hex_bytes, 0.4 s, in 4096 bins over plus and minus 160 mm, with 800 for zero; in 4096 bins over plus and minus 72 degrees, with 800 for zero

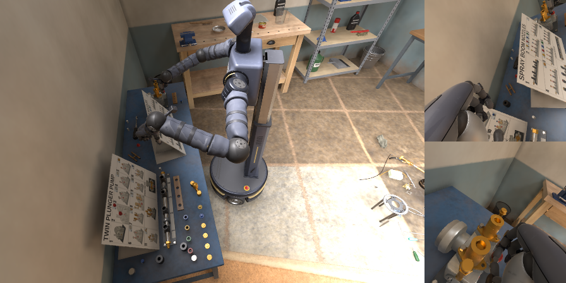R -422 939 1281, -20 98 -1, -34 -6 94, 1, tips 17 34 106, 19 55 108, 6 44 66, -10 42 59, -21 40 53. L -295 707 595, 0 100 0, 80 0 -59, 23, tips 17 -21 106, 16 -73 108, 6 -44 74, -10 -40 66, -21 -39 60. Base. Camera 1860, -3 77 63, 100 4 0

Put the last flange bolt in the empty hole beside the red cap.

8317F586C800800800FFF8088067FD8088027FB8008008007F88127F47F980D801800800800800800800C2C800800800800800800800800800800800800800800800800800800
